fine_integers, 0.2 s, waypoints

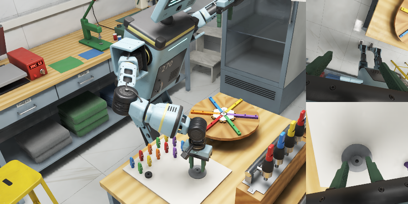R 524 -428 32, -1 0 -100, -98 -18 1, 40. L 276 257 399, 0 0 -100, 0 -100 0, 110. Base. Camera 1028 -1241 1023, -55 62 -56, 78 61 -8
52358,-42820,3228,24055,-20120,-112,3975,27622,25653,39941,31398,17,6,11000,0,0,0

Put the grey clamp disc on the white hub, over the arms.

52364,-42795,2058,24067,-20118,-93,3975,27650,25659,39955,31399,23,10,11000,-4,1,0
